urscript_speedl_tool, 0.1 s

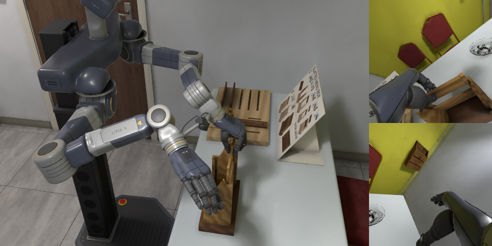R 31 708 662, 21 91 -36, 47 -42 -78, 96, tips 15 -12 123, 21 106 124, 4 106 125, -13 107 122, -28 104 102. L 134 802 966, 1 100 6, -99 0 14, 2, tips 15 -37 125, 27 -53 127, 7 -56 125, -10 -43 56, -22 -41 51. Base. Camera 1084, -2 58 81, 100 3 0

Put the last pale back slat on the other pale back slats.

speedl(in_tool([0.000, 0.000, 0.000, 0.00, 0.00, 0.00]), a=5) # right
rq_move(0) # right
set_thumb([0.000, 0.000, 0.000]) # right
set_index([0.000, 0.000, 0.000]) # right
set_middle([0.000, 0.000, 0.000]) # right
set_ring([0.000, 0.000, 0.000]) # right
set_little([0.000, 0.000, 0.000]) # right
speedl(in_tool([0.005, -0.006, 0.011, 0.06, -0.02, -0.18]), a=5) # left
rq_move(255) # left
set_thumb([0.000, 0.000, 0.000]) # left
set_index([0.000, 0.000, 0.000]) # left
set_middle([0.000, 0.000, 0.000]) # left
set_ring([0.000, 0.000, 0.000]) # left
set_little([0.000, 0.000, 0.000]) # left
set_base([0.000, 0.000, 0.00])
